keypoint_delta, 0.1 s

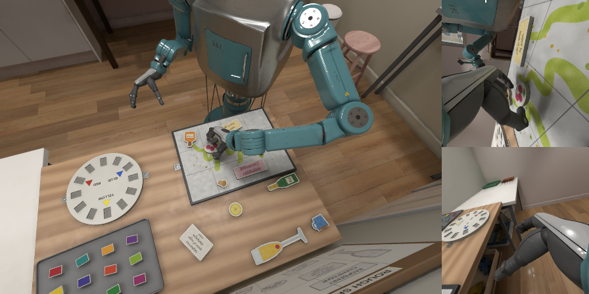R -285 632 522, 10 59 -80, -99 9 -5, 96, tips 15 -12 123, 21 106 124, 4 106 125. L -27 657 337, -54 82 -19, 32 0 -95, 33, tips 15 -14 110, 16 -80 110, 6 -45 65. Base. Camera 676, 2 89 46, 100 -2 0

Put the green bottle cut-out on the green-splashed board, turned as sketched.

L515480493501501497498501505t500500500i500500500m500502508 B500500500
